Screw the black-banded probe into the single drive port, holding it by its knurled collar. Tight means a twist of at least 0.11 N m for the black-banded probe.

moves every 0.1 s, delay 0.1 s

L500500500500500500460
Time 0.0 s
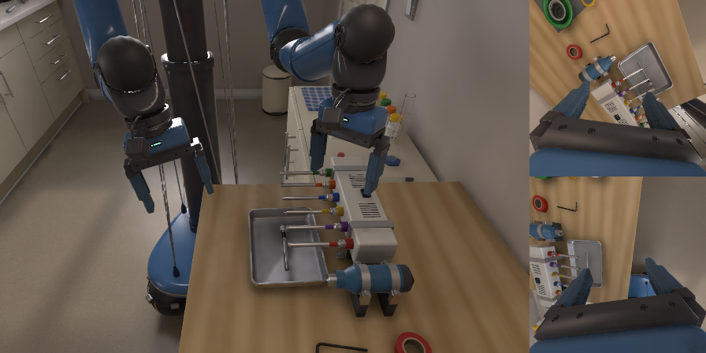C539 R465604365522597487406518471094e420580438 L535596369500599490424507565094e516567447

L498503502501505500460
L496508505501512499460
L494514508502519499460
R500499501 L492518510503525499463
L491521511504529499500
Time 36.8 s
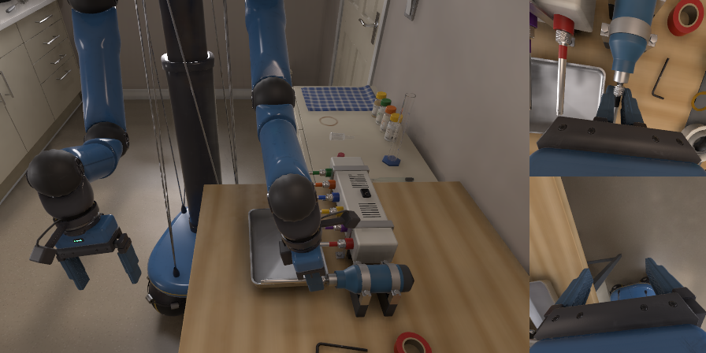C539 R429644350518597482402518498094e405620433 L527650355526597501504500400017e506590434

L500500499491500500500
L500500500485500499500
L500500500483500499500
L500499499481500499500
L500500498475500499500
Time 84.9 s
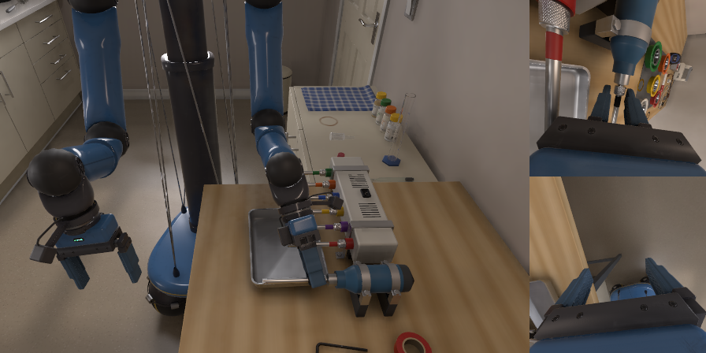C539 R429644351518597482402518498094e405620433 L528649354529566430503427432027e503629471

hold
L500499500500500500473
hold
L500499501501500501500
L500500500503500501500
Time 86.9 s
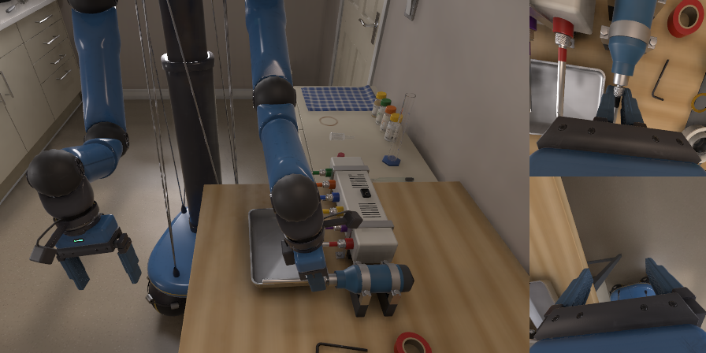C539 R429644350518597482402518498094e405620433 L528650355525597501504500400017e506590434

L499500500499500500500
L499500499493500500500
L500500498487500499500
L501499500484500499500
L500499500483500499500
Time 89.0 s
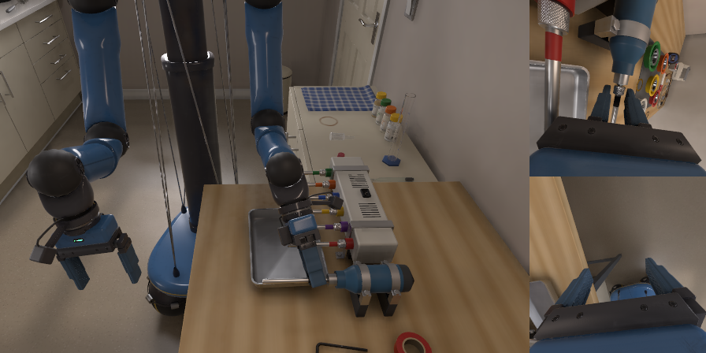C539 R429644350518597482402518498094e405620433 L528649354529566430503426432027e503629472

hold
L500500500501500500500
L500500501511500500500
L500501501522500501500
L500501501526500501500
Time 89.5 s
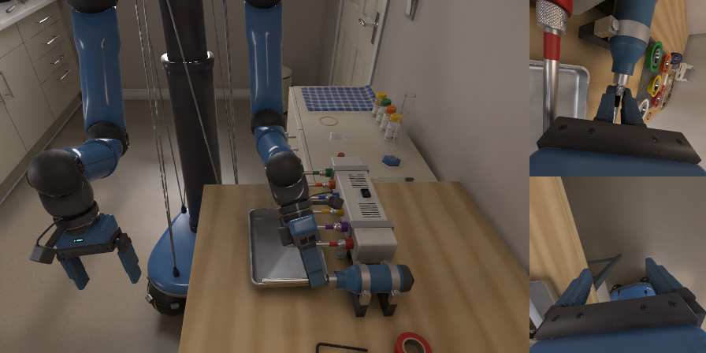C539 R429644350518597482402518498094e405620433 L528649354529570435503432427017e504628469

L500501501527500501500
L500501501526500501500
L500501501525500501500
L500500501522500501500
L500500501518500501500
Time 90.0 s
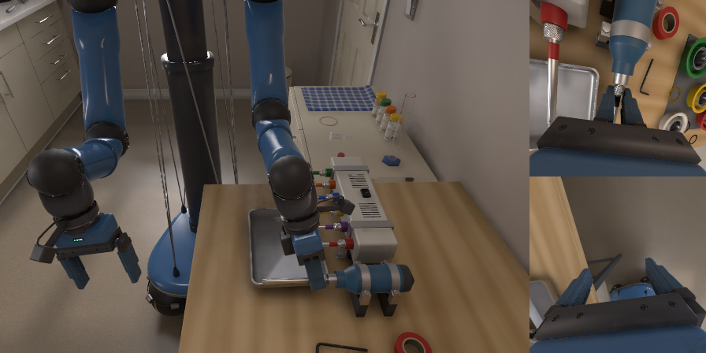C539 R429644351518597482402518498094e405620433 L528650355527594478505476403017e505608446

L500500500516500501500
L500500500510500500500
L500499500
hold
L500499500500500500500
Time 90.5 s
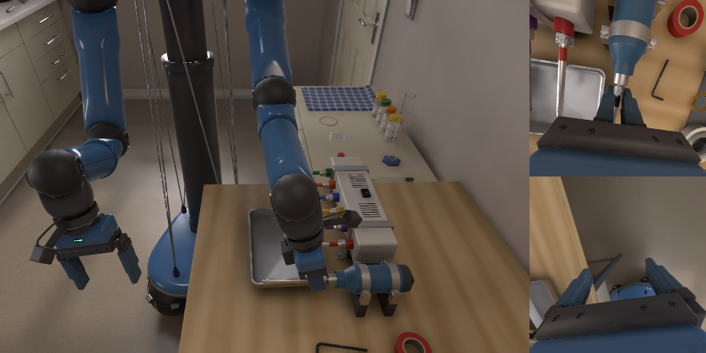C539 R429644350518597482402518498094e405620433 L528650355525597501505500400017e506590434

hold
hold
L500500500500500500510
L500500499498501500500
L500501499492501499500
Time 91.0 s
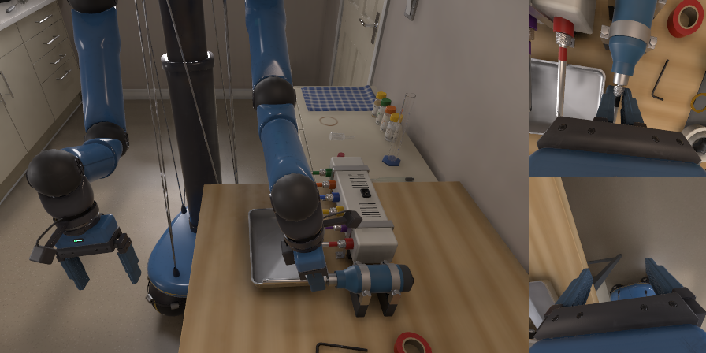C539 R429644350518597482402518498094e405620433 L528650355525597501505500400017e506590434

L500501498486500499500
L500501498483500500500
L501500499481500499500
L501500499475500499500
L500499498469500499500
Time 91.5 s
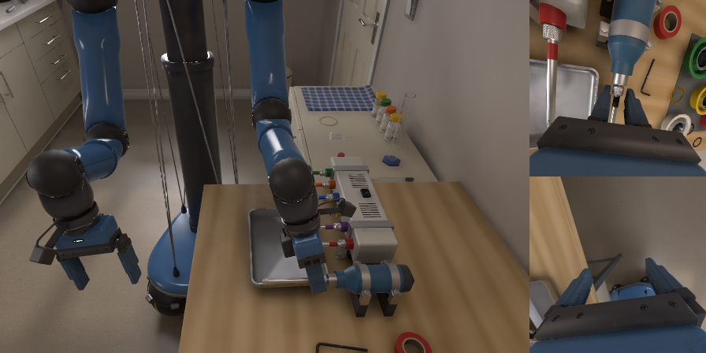C539 R429644350518597482402518498094e405620433 L528650354527592472504470405027e505609446

L500499499465500498500
L500498499465500498500
L500498500477500499500
hold
hold
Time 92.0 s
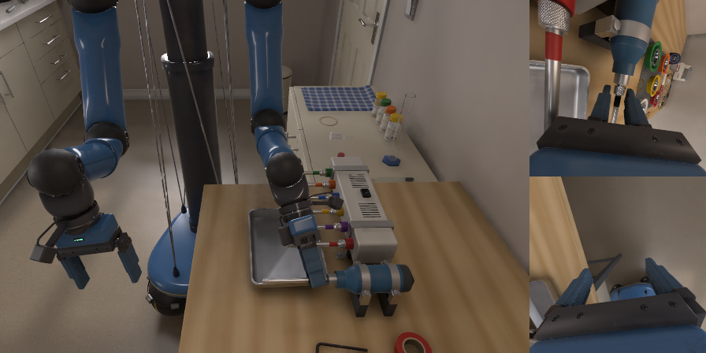C539 R429644351518597482402518497094e405620433 L528649354529566430503427432027e503629471

hold
hold
hold
L500499501499500500473
hold
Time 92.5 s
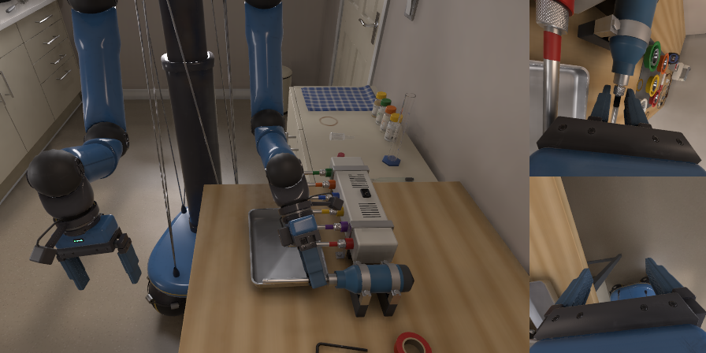C539 R429644350518597482402518498094e405620433 L528649353529565430503426432027e503629472

L500500500500500499500
L500500500502500499500
L500501501512500501500
L500502501522500501500
L500502501526500501500
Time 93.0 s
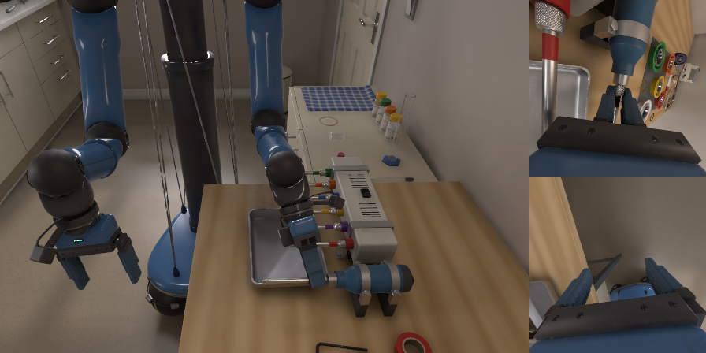C539 R429644350518597482402518498094e405620433 L528649354529573438503435424017e504628469

L500502502527500501500
L500502502527500501500
L500502502526500501500
L500501502522500501500
L500501501519500501500
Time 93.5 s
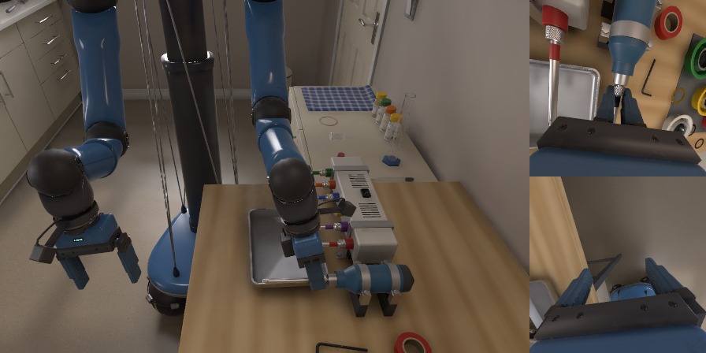C539 R429644350518597482402518498094e405620433 L528650355527595482504480402017e505608446

L500501501516500501500
L500501501510500500500
hold
hold
hold
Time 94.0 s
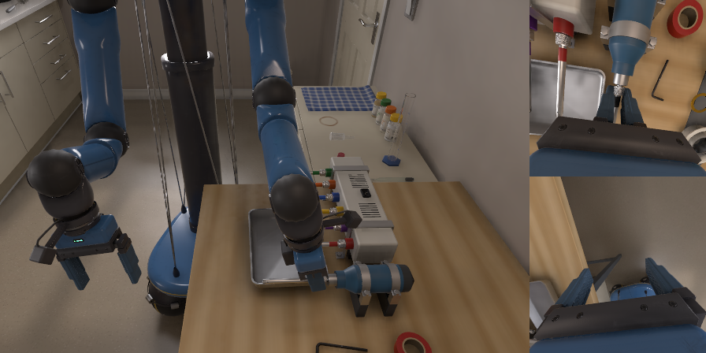C539 R429644350518597482402518498094e405620433 L528650355526597501504500400017e506590434

L500500501499500500510
L500499500498500500500
L500500499492500500500
L500500499485500500500
L501500499482500499500
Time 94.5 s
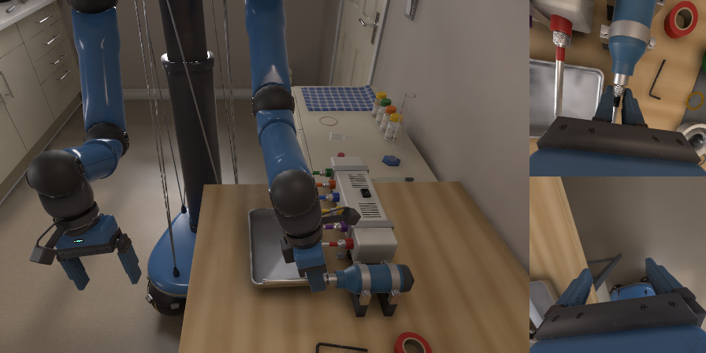C539 R429644350518597482402518498094e405620433 L528650355526596493504491400026e506596437

L501499499481500499500
L500499498475500499500
L500499497467500498500
L500498498464500498500
L500496499466500498500
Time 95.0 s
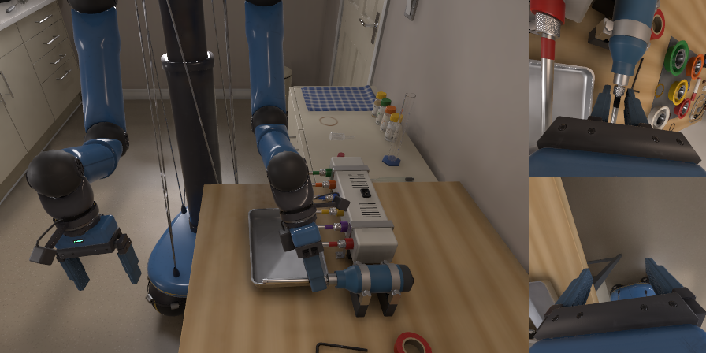C539 R429644350518597482402518498094e405620433 L528650354528581449504446416027e504620458

L500497500479501499500
L500499500492501500500
L501499499498500500500
hold
hold
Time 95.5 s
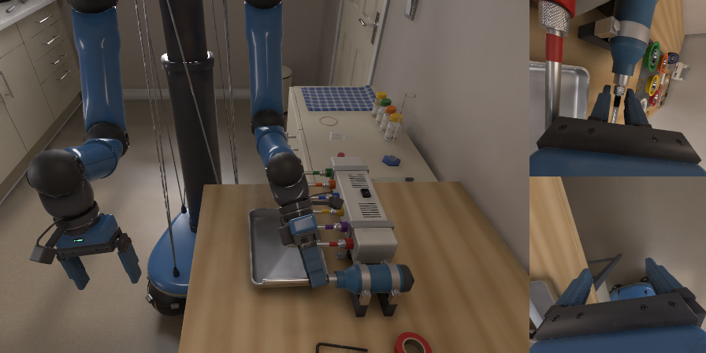C539 R429644350518597482402518498094e405620433 L529649354529565430503426433027e503630472

hold
L500499501500500500473
hold
hold
L500500500502499500500
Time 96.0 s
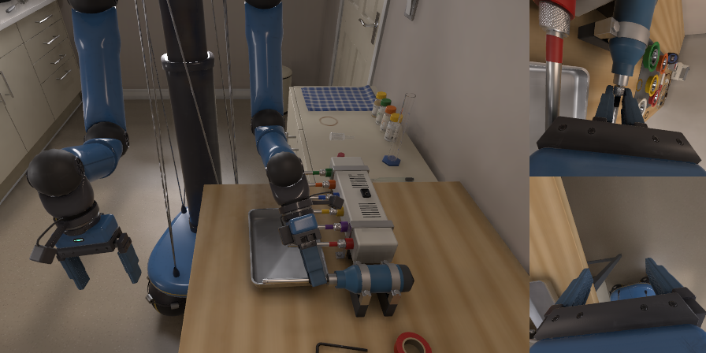C539 R429644350518597482402518498094e405620433 L529649354529565430503426433017e503630472

L500501500512499500500
L500502501522500501500
L500502501526500502500
L500502501527500501500
L500502501526500501500
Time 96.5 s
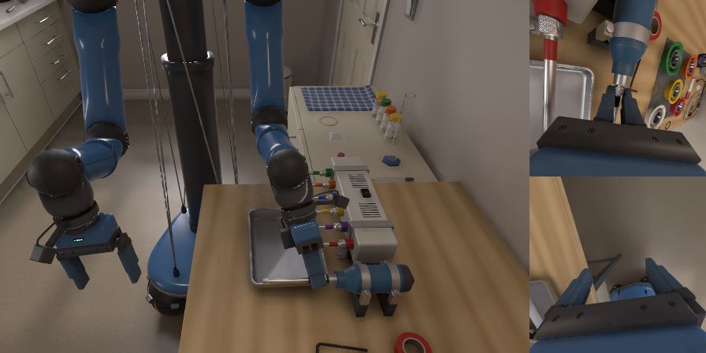C539 R429644350518597482402518498094e405620433 L529649354528585455504453412017e504621460

L500502501525500501500
L500502501522500501500
L500502501519500501500
L500501501517500501500
L500501501510500501500
